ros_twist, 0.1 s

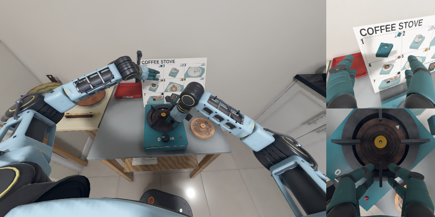R 459 44 98, 12 23 -97, 89 -45 0, 30, tips 19 -22 131, 19 24 131, -19 24 131, -19 -24 131. L 646 247 229, 82 1 -58, 2 -100 0, 112, tips 19 66 131, 19 -66 131, -19 -66 131, -19 66 131. Base. Head 14 48. Camera 131 20 559, 65 16 -75, 24 -97 0

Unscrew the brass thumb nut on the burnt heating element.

right_twist: {linear: {x: 0.001, y: 0.007, z: -0.007}, angular: {x: 0.00, y: 0.00, z: 0.00}}
right_gripper: {position: 0.023}
right_thumb: {thumb_x: 0.000, thumb_y: -0.054, thumb_z: 0.015}
right_index: {index_x: 0.000, index_y: 0.082, index_z: 0.025}
right_middle: {middle_x: 0.000, middle_y: 0.082, middle_z: 0.025}
right_ring: {ring_x: 0.000, ring_y: -0.080, ring_z: 0.026}
left_twist: {linear: {x: 0.000, y: 0.000, z: 0.000}, angular: {x: 0.00, y: 0.00, z: 0.00}}
left_gripper: {position: 0.112}
left_thumb: {thumb_x: 0.000, thumb_y: 0.000, thumb_z: 0.000}
left_index: {index_x: 0.000, index_y: 0.000, index_z: 0.000}
left_middle: {middle_x: 0.000, middle_y: 0.000, middle_z: 0.000}
left_ring: {ring_x: 0.000, ring_y: 0.000, ring_z: 0.000}
cmd_vel: {linear: {x: 0.000, y: 0.000}, angular: {z: 0.00}}
head: {pan: 0.00, tilt: 0.00}
